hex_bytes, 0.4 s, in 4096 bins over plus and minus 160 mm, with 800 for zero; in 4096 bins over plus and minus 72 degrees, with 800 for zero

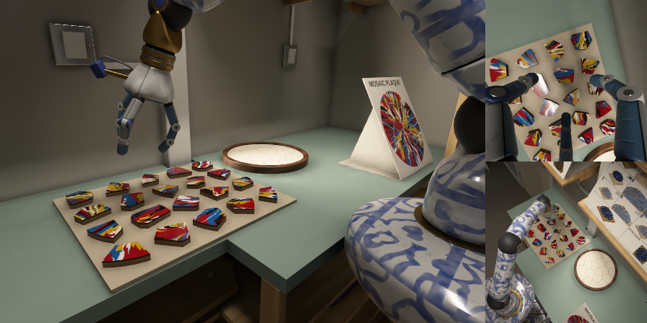R -208 144 546, -33 94 0, 10 4 99, 89, tips 0 -56 147, 44 25 147, -44 25 147. Base. Camera 294, 0 32 95, 100 -1 0

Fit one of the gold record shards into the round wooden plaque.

8FB726A2D7A17E27C28F880088B7F37107717DA8FA7717DA800800800
